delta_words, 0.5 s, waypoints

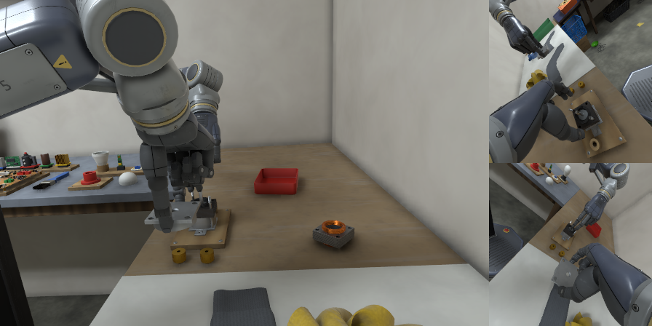R -100 157 379, 0 100 0, 3 0 100, 34, tips 17 13 125, 16 79 126, 6 45 63, -10 43 56, -22 42 51. L -112 204 651, 0 100 0, 3 0 100, 76, tips 15 -1 125, 24 -92 126, 6 -92 125, -10 -40 67, -22 -39 59. Base. Camera 326, -2 26 97, 100 6 0

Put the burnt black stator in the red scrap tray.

R right 0 tipaway 0 close 15t502530494i503470493m500500500r500500500l501499500 L left 1 down 13 near 1 close 2t500496500i500502500m500503499r500500498l500500500 B500500500
